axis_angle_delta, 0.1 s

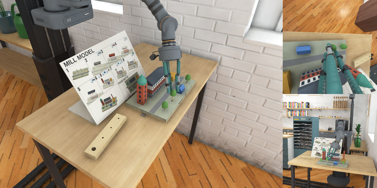R 775 -6 81, 34 -35 -87, 63 -61 49, 32. Base. Camera 1069 -730 650, -43 66 -61, 84 54 0

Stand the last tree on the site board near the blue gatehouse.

position: -0.2 0.4 -0.5; gripper: 2.4
